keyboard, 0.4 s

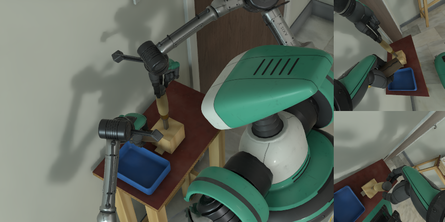R -127 1231 1070, -3 98 -17, 22 17 96, 35, tips 16 22 124, 23 73 125, 6 71 125, -10 42 59, -21 40 54. L -186 1270 908, 0 100 0, -23 0 -97, 0, tips 16 -41 123, 22 -52 124, 5 -47 123, -13 -47 122, -28 -50 109. Base. Camera 1493, -7 78 62, 100 9 0

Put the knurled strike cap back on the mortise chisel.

R> a1 f2 s1 q49 x1 thumb 0 1 0 index 0 -1 0 ring 0 0 4 little 0 0 1
